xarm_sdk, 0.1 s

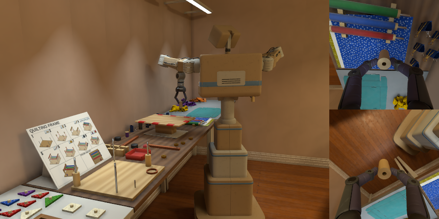R 394 -289 215, -1 0 -100, -53 85 0, 22, tips 0 -20 145, 0 19 147. L 382 343 173, 0 1 -100, 27 96 1, 23, tips 0 20 145, 0 -20 146. Base. Camera -1995 363 548, 98 5 -18, 5 -100 -3
right.set_servo_cartesian([394.0, -289.3, 214.6, 179.9, -0.5, -148.1])
right.set_gripper_position(151)
right.move_thumb(0.0, -19.7, 145.0)
right.move_index(0.0, 19.3, 146.5)
left.set_servo_cartesian([382.2, 343.5, 172.9, 179.6, 0.0, 164.6])
left.set_gripper_position(155)
left.move_thumb(0.0, 20.0, 145.2)
left.move_index(0.0, -19.5, 145.9)
base.move(0.0, 0.0, 0.0)

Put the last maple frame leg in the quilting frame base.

right.set_servo_cartesian([399.3, -244.3, 219.4, 179.7, -0.1, -139.6])
right.set_gripper_position(54)
right.move_thumb(0.0, -8.3, 140.8)
right.move_index(0.0, 0.8, 139.0)
left.set_servo_cartesian([394.6, 277.7, 187.2, 180.2, -0.1, 154.6])
left.set_gripper_position(55)
left.move_thumb(0.0, 8.9, 141.5)
left.move_index(0.0, -1.7, 139.6)
base.move(0.2, -0.1, 0.0)
